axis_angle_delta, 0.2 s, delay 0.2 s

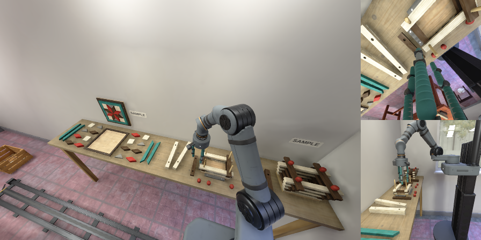R 509 201 160, -1 -1 -100, 1 -100 1, 57. Base. Camera 22 192 868, 74 21 -64, 27 -96 0

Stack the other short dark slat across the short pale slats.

position: -0.2 1.9 -7.9; rotation: 0.88 -0.48 -0.03 0.7; gripper: 5.1
base: 0.0 0.0 0.0
